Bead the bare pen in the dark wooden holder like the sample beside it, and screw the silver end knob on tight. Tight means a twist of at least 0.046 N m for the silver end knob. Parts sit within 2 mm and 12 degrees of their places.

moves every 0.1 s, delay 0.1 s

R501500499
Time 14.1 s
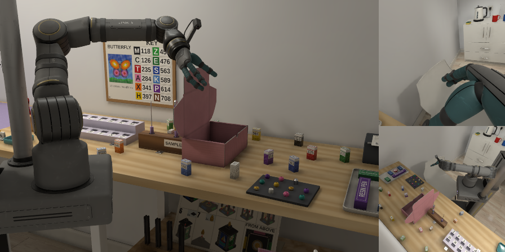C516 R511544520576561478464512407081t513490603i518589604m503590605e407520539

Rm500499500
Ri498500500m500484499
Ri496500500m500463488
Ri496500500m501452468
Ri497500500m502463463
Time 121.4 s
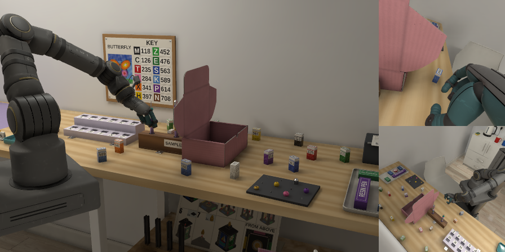C516 R470592569532592522557500418014t515521590i514558591m505537562e382516536

R544495435500501499500
R548494437501498498500
R551497440501496498500
R554500442501495498500
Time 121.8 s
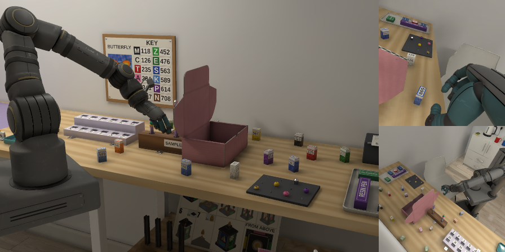C516 R482591552533592523556500417014t515521590i514558591m505537562e386512534

R558505446501496498500
R561510449501496498500
R563515454
R565519458
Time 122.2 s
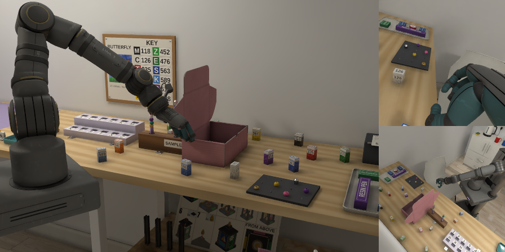C516 R499593536533591525560500420014t515521590i514558591m505537562e398509534

R566523462
R567526466
R567529468
R567531470501501499500
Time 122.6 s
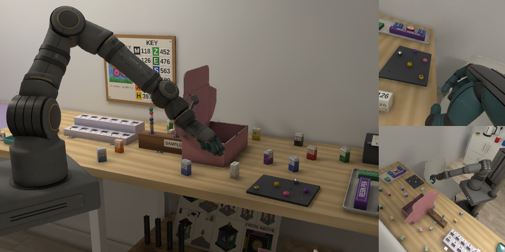C516 R518599524533591525560500420014t515521590i514558591m505537562e418512536

R564532471
R558533474
R543532481501501500500
R526530489
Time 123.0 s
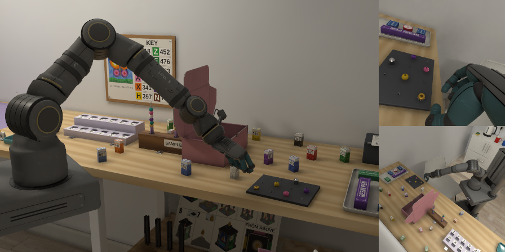C516 R538610515534591525560500420014t515521590i514558591m505537562e442522532

R512522495
hold
hold
R501502500
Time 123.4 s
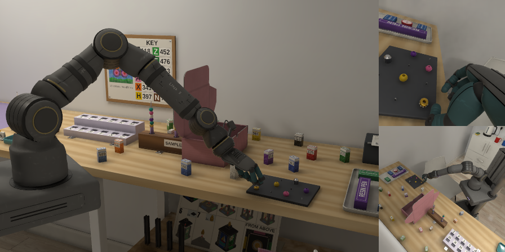C516 R541615514534591525559500419014t515521590i514558591m505537562e446526532

hold
hold
R500500500
hold
hold
R499500501
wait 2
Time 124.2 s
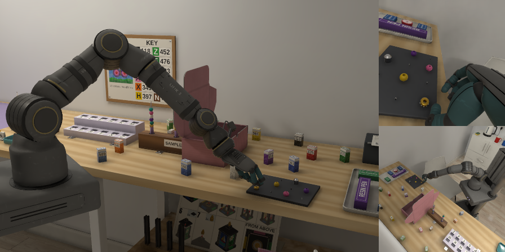C516 R541615514534591525559500419014t515521590i514558591m505537562e446526532

hold
hold
R506504503
R510508507
R513512509
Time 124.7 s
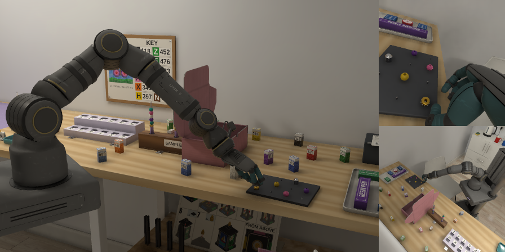C516 R542616514534591525559500419014t515521590i514558591m505537562e446527532

R512514508
R508514505499500500500
R504513503
R502509501
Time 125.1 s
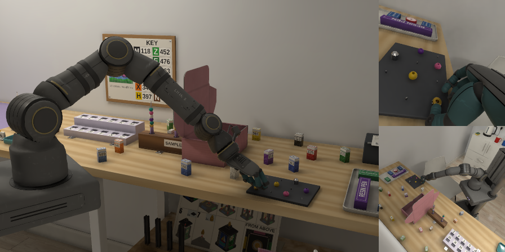C516 R545620516534591525559500419014t515521590i514558591m505537562e449531533

hold
hold
Rt500503500i500497500
R500500500t500505500i500495500
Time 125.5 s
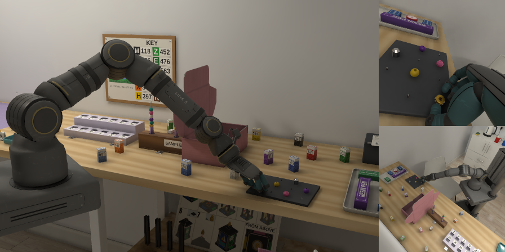C516 R545622517534591524559500419014t515521590i514558591m505537562e450533534

hold
Ri501495500
Rt500502500i501495500
Ri501495500
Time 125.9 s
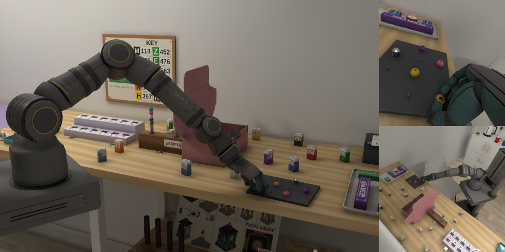C516 R545622517534591524559500419007t515525590i515552591m505537562e450533534

Rt500502500i500495500
Rt500498500i500499500
Rt500501499i500499499
Rt501503498i501497498m500500497
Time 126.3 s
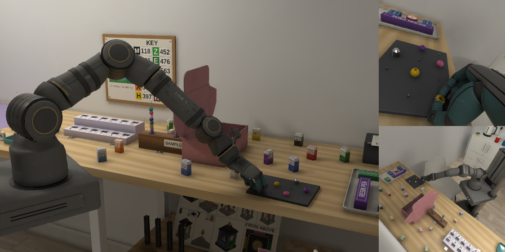C516 R545622517534591524559500419005t514525591i515549592m505537562e450533534

hold
Rt501505498i501495498
Rt500504499m500500497
hold
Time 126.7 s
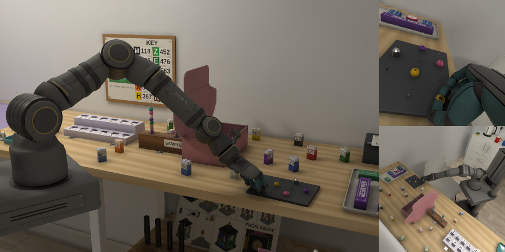C516 R545622517534591524559500419003t515527590i516548591m505537559e450533534

Rm500500497
Rm500500497
hold
R500499500
R500493500m500500498
